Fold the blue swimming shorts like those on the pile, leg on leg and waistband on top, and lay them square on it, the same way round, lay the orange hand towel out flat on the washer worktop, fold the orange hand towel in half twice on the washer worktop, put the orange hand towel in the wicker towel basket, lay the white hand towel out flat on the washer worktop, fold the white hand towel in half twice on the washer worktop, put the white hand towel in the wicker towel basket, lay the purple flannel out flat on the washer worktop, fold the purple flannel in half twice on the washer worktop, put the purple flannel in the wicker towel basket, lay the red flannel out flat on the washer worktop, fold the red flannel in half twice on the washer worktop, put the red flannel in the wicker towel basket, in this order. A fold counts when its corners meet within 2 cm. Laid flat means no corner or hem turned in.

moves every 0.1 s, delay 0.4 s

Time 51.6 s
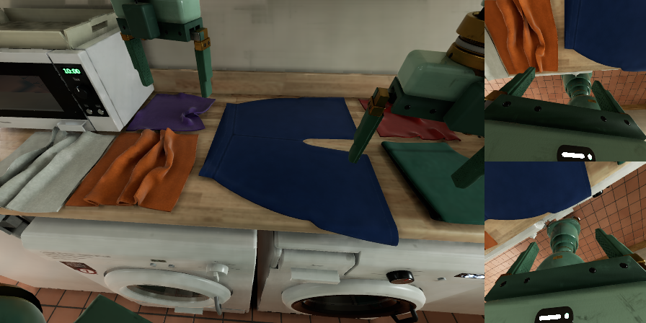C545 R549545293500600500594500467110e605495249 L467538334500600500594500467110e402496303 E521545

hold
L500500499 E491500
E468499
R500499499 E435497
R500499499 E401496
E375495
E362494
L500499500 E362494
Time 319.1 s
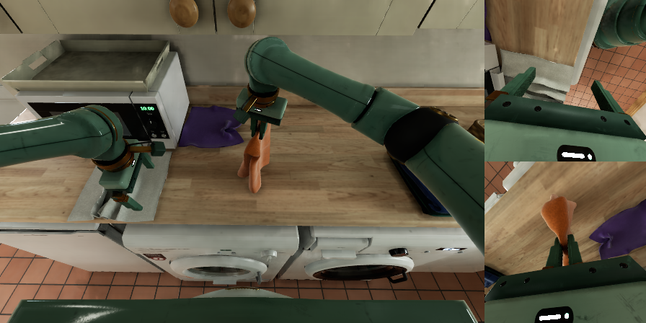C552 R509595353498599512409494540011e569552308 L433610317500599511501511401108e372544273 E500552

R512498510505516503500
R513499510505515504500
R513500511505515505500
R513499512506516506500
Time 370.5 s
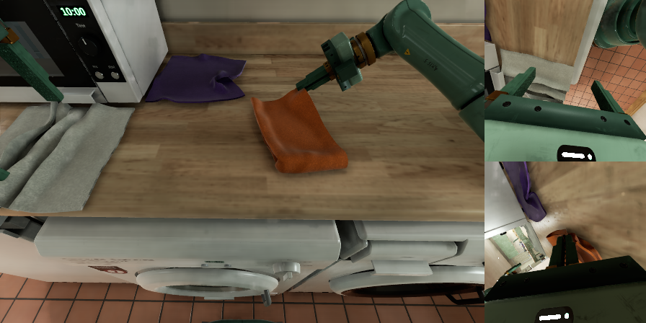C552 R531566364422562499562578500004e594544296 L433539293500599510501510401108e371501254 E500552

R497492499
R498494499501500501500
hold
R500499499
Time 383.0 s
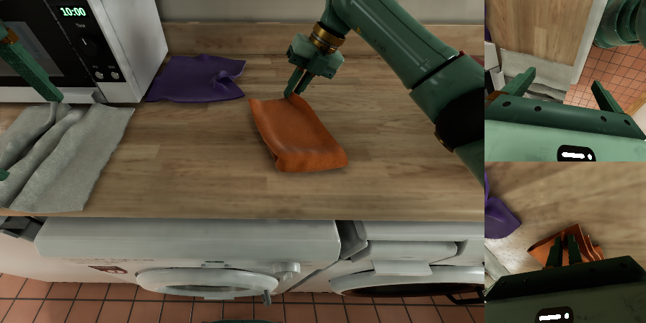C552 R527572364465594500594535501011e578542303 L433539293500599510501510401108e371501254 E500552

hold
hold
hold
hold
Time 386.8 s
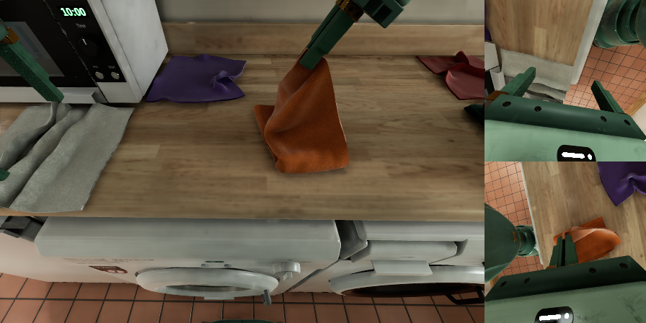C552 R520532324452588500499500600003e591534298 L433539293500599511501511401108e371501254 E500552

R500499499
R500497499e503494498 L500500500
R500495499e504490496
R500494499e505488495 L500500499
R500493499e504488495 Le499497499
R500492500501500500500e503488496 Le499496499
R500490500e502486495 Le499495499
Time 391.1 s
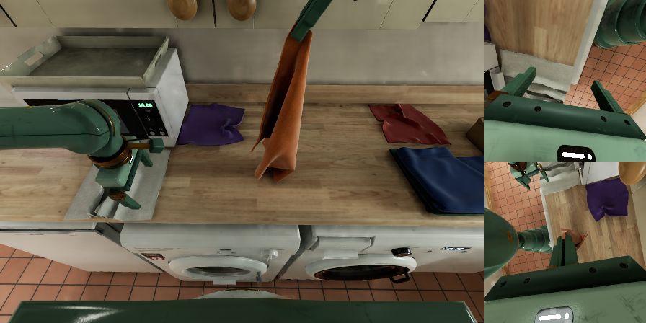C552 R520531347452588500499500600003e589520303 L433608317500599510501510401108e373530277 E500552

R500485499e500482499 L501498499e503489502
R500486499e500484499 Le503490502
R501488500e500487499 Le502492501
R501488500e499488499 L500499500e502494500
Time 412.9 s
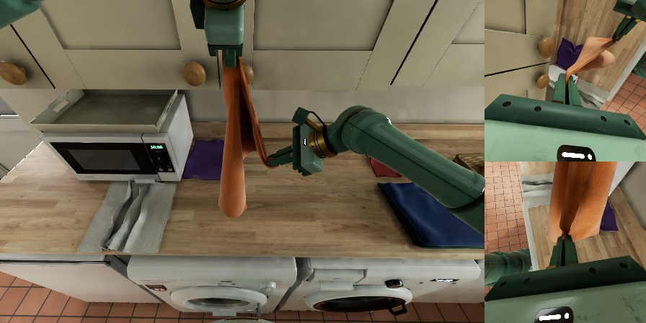C546 R515590341432568528510471595003e607570282 L490532349499583555500555417003e423504300 E500546

hold
hold
hold
hold
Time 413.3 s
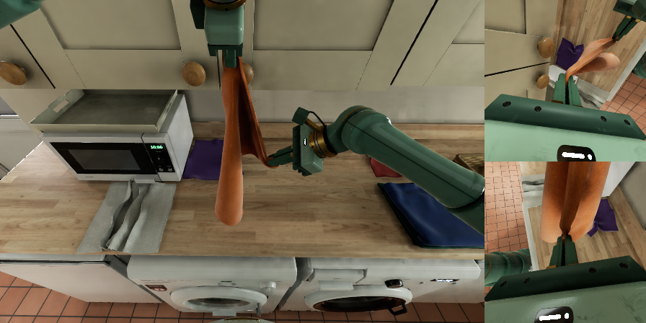C546 R515590341432568528510471595003e607570282 L490532349499583555500555417003e423504300 E500546

hold
hold
hold
hold
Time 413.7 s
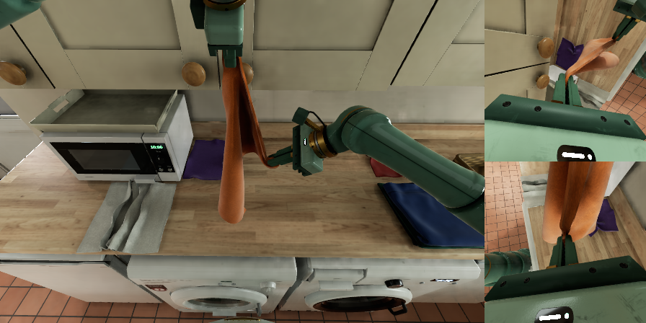C546 R515590341432568528510471595003e607570282 L490532349499583555500555417003e423504300 E500546

hold
hold
hold
hold
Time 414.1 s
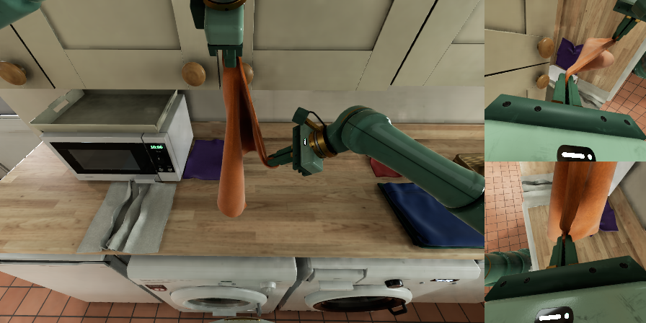C546 R515590341432568528510471595003e607570282 L490532349499583555500555417003e423504300 E500546

hold
hold
hold
hold
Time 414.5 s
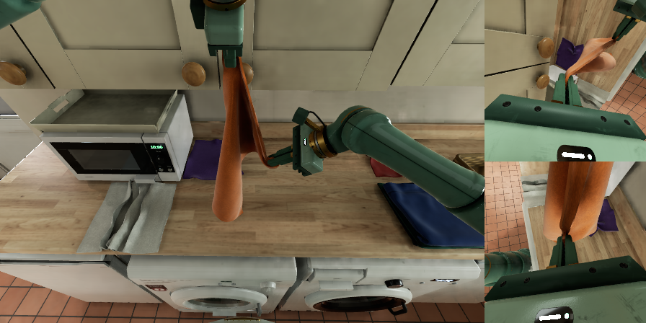C546 R515590341432568528510471595003e607570282 L490532349499583555500555417003e423504300 E500546

hold
hold
hold
R499507499
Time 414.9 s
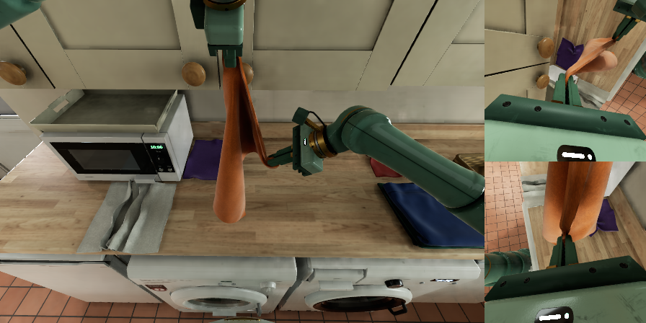C546 R515590341432568528510471595003e607570282 L490532349499583555500555417003e423504300 E500546

R496505500
R494504501498500496500
R493503501
R493503501
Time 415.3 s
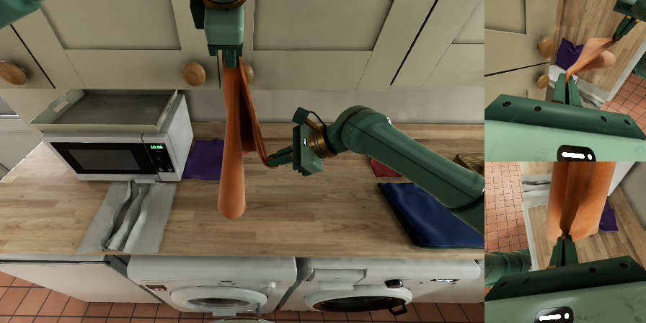C546 R514590341432568528510471595003e606570283 L490532349499583555500555417003e423504300 E500546

R493502500499500497500
R495502500
R497502500
R498503500499500498500
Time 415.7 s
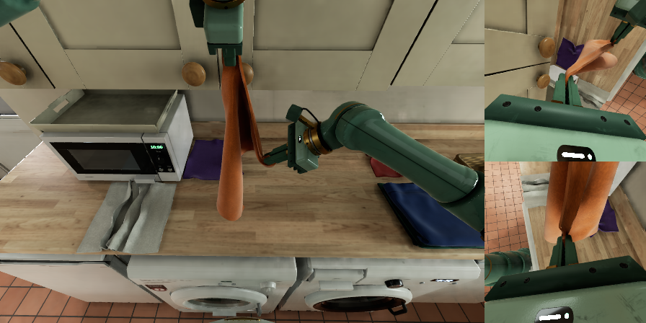C546 R511589342433569527510472596003e604570285 L490532349499583556500556417003e423504300 E500546

L500497499
R500504499
hold
hold
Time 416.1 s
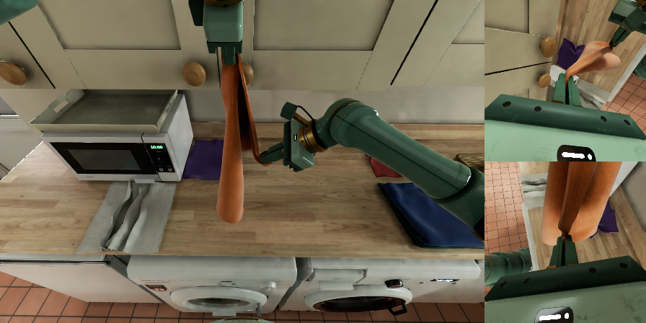C546 R510588342434570527509472596003e602569287 L490531349499583556501556417003e423504300 E500546

hold
hold
hold
R502501498500502501525
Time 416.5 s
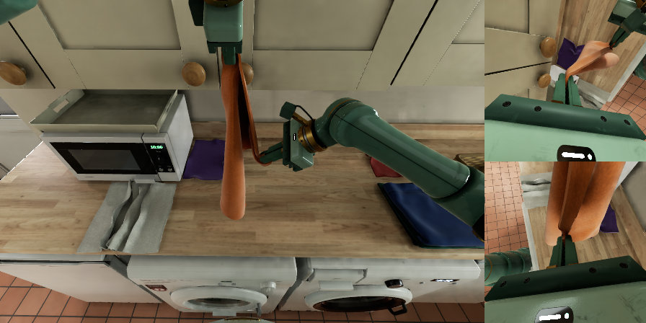C546 R510588342434570527509472596003e602569287 L490531349499583556501556417003e423504300 E500546

R506497497501503503533
R515495493501505504500
R522492490502506505508
R521494490502508506500
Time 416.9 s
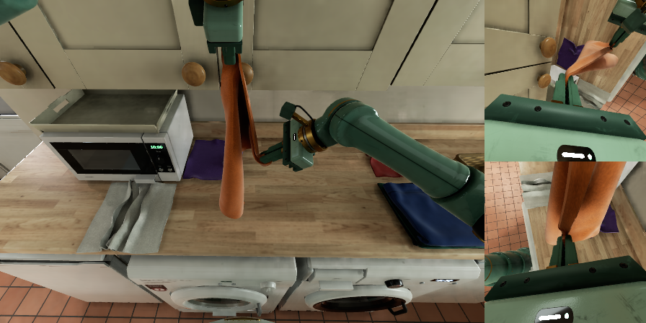C546 R510588342434569528511472595003e603570286 L490531349499583556501556417003e423504300 E500546

R515496492502510507500
R509498493501511508500
R506499494500512508503
R505499494500512509500
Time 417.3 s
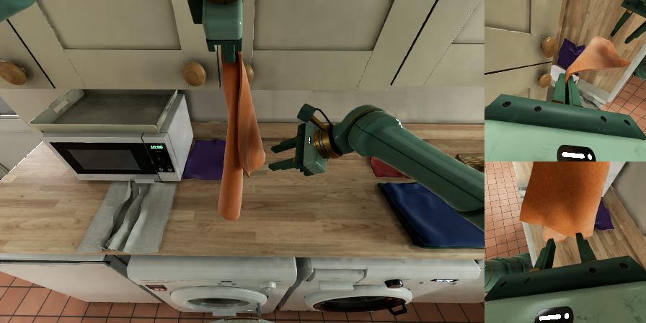C546 R518586339432564536521471593041e611570278 L490530349499582557501557418003e422503300 E500546

R504499493501512510500
R504500492501512510500
R503501492501513509500
R502502492500513509500
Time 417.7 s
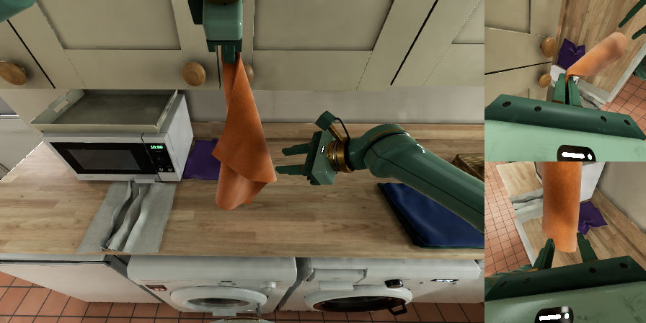C546 R521585336432555548540474588044e616572270 L490530349499582557501557418003e423503300 E500546

R502502492500512509504
R502503492501512509500
R501505491501513509505
R500506490501513510500
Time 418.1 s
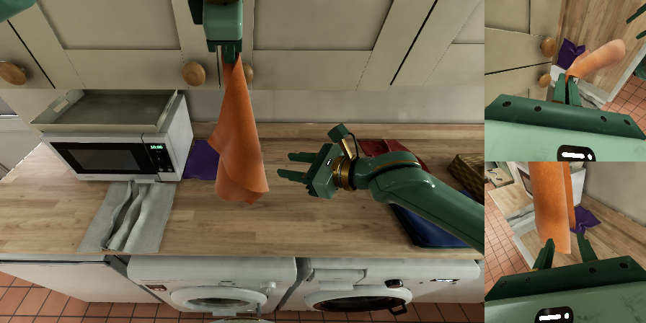C546 R522585333434545561559481578044e617579261 L490530349499582557501557418003e422503300 E500546

R499507490501512509500
R499507491500511508500
R499507493500510507500
R499506494500508505500
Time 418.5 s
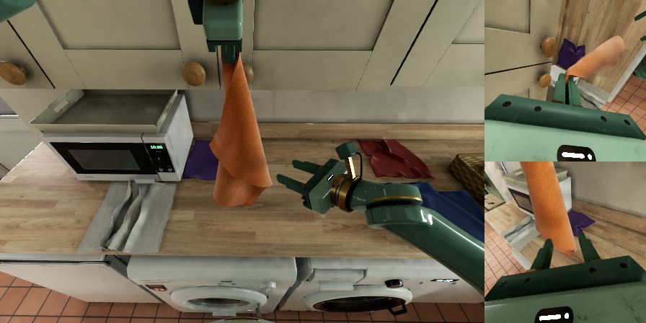C546 R523587329441535572575490566049e612589250 L490530349499582557501557418003e422503300 E500546

R500504495500505503500
R500502497500503502500
hold
hold
